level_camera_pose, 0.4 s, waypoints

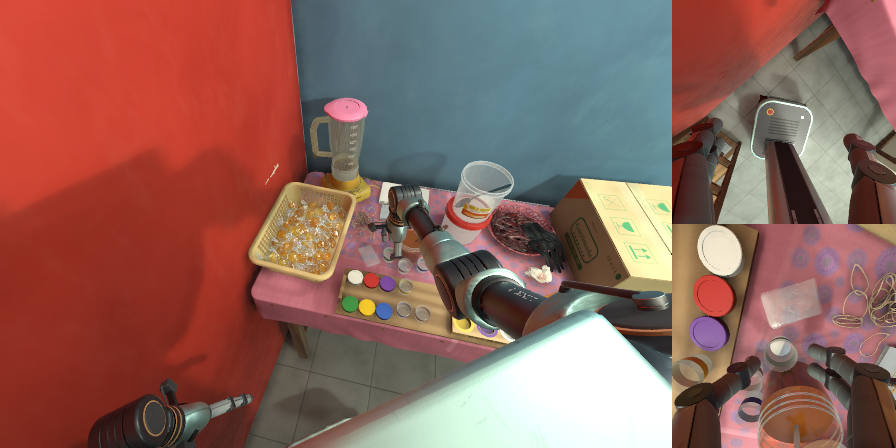R 173 799 533, -1 100 3, -14 -3 99, 51, tips 0 -34 145, 12 34 146, -12 33 146. L -248 733 62, 15 98 12, 83 -19 52, 126, tips 0 75 145, 12 -74 147, -12 -74 147. Base. Camera 863, 0 79 62, 100 0 0
R543700383499600503486497599051t500500500i500500500m500500500 L438683265515598512583481552126t500500500i500500500m500500500 B500500500

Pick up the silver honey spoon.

R540693390486595527518475595032t500508500i500491500m500491500 L438683266
